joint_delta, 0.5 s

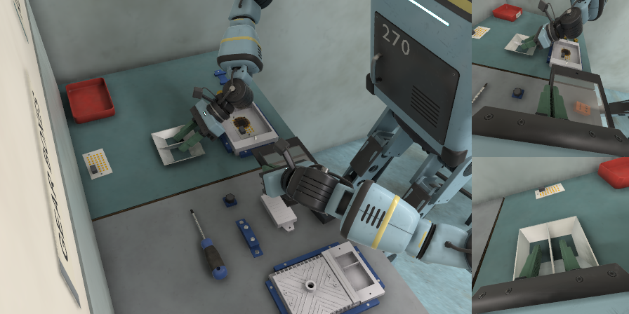R joints 75 46 -105 95 -10 -51 -72, 555 -271 17, 82 -2 -57, -3 -100 0, 36. L joints 60 34 -68 99 -89 45 -50, 427 -4 117, -1 -83 -56, -100 1 -1, 3. Torso joints 479. Base. Camera 801 574 873, -31 -62 -72, -91 42 2

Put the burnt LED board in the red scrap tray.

R517534502576519463476500 L500500500501501501501497 B500500500
